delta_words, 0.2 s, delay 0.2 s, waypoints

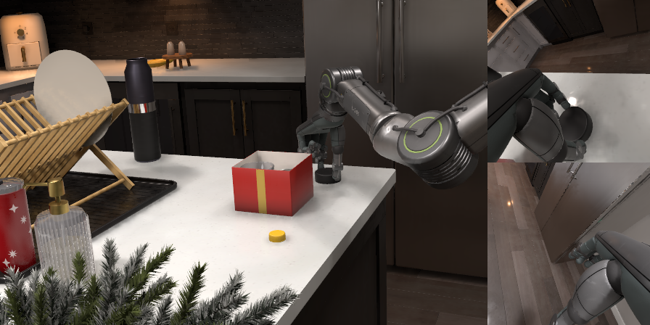R 1149 296 1815, 0 100 0, -34 0 94, 114, tips 18 -13 147, 25 124 148, 5 125 149, -15 125 145, -33 123 122. L 167 451 1456, 0 100 0, 35 0 -94, 39, tips 18 -17 148, 18 -94 149, 7 -52 88, -12 -48 79, -25 -47 71. Camera 479, -2 28 96, 100 7 0

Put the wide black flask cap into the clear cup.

R right 0 L cw 1 close 17t500496500i500504500m501500500r500499500l500500500
